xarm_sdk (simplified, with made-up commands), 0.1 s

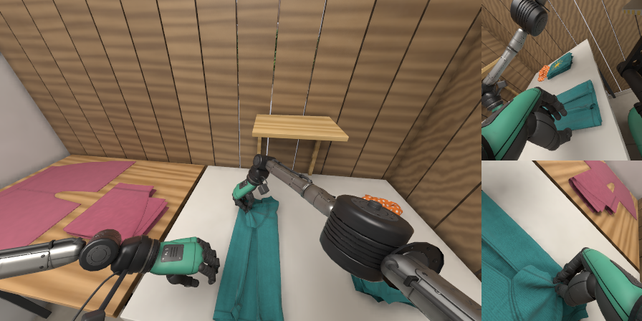R 573 65 830, 2 -20 -98, -13 97 -21, 0, tips 13 38 123, 22 47 125, 4 50 126, -13 47 122, -28 49 109. L 287 135 901, 8 -24 -97, -32 91 -25, 23, tips 15 -28 124, 21 -66 125, 4 -66 125, -12 -66 122, -28 -68 109. Base. Camera 136 14 1342, 83 13 -54, 15 -99 -1
right.set_servo_cartesian([573.0, 64.9, 829.9, -168.1, -0.3, -172.5])
right.set_gripper_position(0)
right.move_thumb(12.5, 38.3, 123.4)
right.move_index(21.8, 47.5, 124.8)
right.move_middle(4.0, 50.0, 125.6)
right.move_ring(-12.7, 47.2, 121.8)
right.move_little(-28.0, 49.0, 108.8)
left.set_servo_cartesian([287.2, 135.0, 900.9, -165.3, -0.4, -160.8])
left.set_gripper_position(201)
left.move_thumb(15.0, -28.0, 124.3)
left.move_index(20.7, -65.6, 125.1)
left.move_middle(4.0, -65.7, 125.1)
left.move_ring(-12.2, -65.6, 122.0)
left.move_little(-27.9, -67.8, 109.1)
base.move(0.0, 0.0, 0.0)

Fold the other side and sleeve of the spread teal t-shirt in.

right.set_servo_cartesian([573.0, 59.7, 828.9, -169.9, -0.3, -172.5])
right.move_thumb(20.5, 74.8, 103.5)
right.move_index(17.7, 26.4, 113.7)
right.move_middle(5.1, 37.3, 118.6)
right.move_ring(-12.7, 47.1, 121.8)
right.move_little(-27.9, 48.9, 108.7)
left.set_servo_cartesian([287.2, 134.8, 900.8, -165.3, -0.4, -160.9])
left.set_gripper_position(197)
left.move_thumb(14.8, -28.3, 124.1)
left.move_index(20.5, -65.4, 125.5)
left.move_middle(3.9, -65.6, 125.1)
left.move_ring(-12.2, -65.7, 122.0)
left.move_little(-27.8, -67.9, 109.1)
base.move(0.2, -0.1, 0.0)
